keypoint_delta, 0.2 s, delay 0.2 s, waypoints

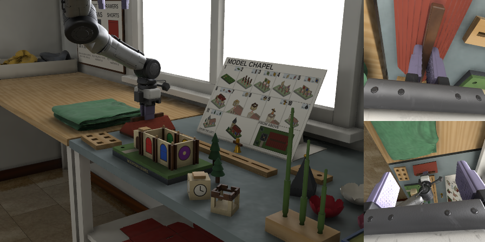R -273 12 1834, 0 100 0, 79 0 61, 94. L -122 396 1562, 0 100 0, 64 0 -77, 12. Base. Camera 459, 0 26 97, 100 -1 0

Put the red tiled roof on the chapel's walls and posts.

R500500500 L503435489492501509506501491 B500500500
